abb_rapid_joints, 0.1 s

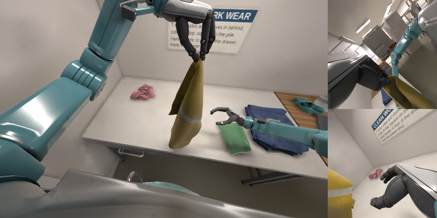R joints 70 42 -122 54 33 59 123, 497 -206 1041, -25 93 -26, 97 26 0, 60, tips 15 9 124, 21 84 125, 4 84 126. L joints 79 12 -36 85 104 -85 -28, 412 -32 1403, -7 -42 -91, 16 89 -42, 0, tips 20 -35 125, 22 -50 126, 5 -46 125. Torso joints 480. Base. Head 10 50. Camera 100 13 1533, 63 11 -77, 18 -98 0
T_ROB_R: MoveAbsJ [69.8,41.8,-122.1,53.7,32.7,59.0,122.9], vmax, fine, tool0;
T_ROB_R: g_MoveTo 59.8;
T_ROB_R: Set_thumb [14.9,9.3,124.2];
T_ROB_R: Set_index [21.0,84.0,125.4];
T_ROB_R: Set_middle [3.9,84.1,125.6];
T_ROB_L: MoveAbsJ [78.9,12.2,-36.2,85.5,103.7,-85.4,-27.9], vmax, fine, tool0;
T_ROB_L: g_MoveTo 0.0;
T_ROB_L: Set_thumb [20.0,-34.7,124.7];
T_ROB_L: Set_index [22.0,-50.3,125.7];
T_ROB_L: Set_middle [4.9,-45.8,124.5];
Set_torso [480.5];
Set_base [0.0,0.0,0.0];
Set_head [10.1,50.0];

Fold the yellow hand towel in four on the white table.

T_ROB_R: Set_thumb [15.0,9.7,124.3];
T_ROB_R: Set_index [20.9,83.5,125.4];
T_ROB_R: Set_middle [3.9,84.3,125.6];
T_ROB_L: Set_thumb [20.5,-72.8,105.7];
T_ROB_L: Set_index [17.9,-23.5,111.4];
T_ROB_L: Set_middle [5.3,-34.3,118.0];
